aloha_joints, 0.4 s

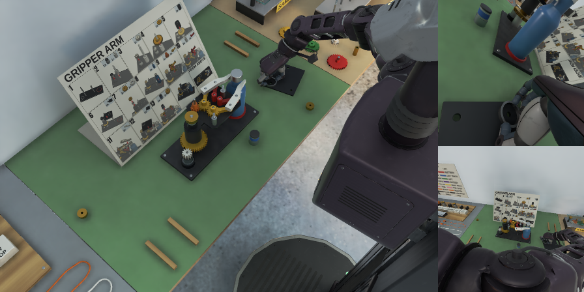R joints 46 58 -83 49 142 -50 -103, 442 -389 2, 0 0 -100, 49 87 0, 20, tips 13 16 90, 14 60 91, 5 37 59, -8 33 53, -17 33 48. Torso joints 717. Base. Camera 71 415 1022, 31 -43 -85, -82 -58 0
[0.807, 1.013, -1.453, 0.859, 2.471, -0.879, -1.805, 0.24, 0.013, 0.016, 0.090, 0.014, 0.060, 0.091, 0.005, 0.037, 0.059, -0.008, 0.033, 0.053, -0.017, 0.033, 0.048, 0.717, 0.000, 0.000, 0.000]

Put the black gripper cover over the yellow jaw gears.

[0.850, 1.090, -1.465, 0.989, 2.425, -0.861, -1.721, 0.05, 0.014, 0.028, 0.087, 0.016, 0.049, 0.088, 0.005, 0.037, 0.055, -0.008, 0.033, 0.051, -0.017, 0.033, 0.045, 0.717, 0.000, 0.000, 0.000]
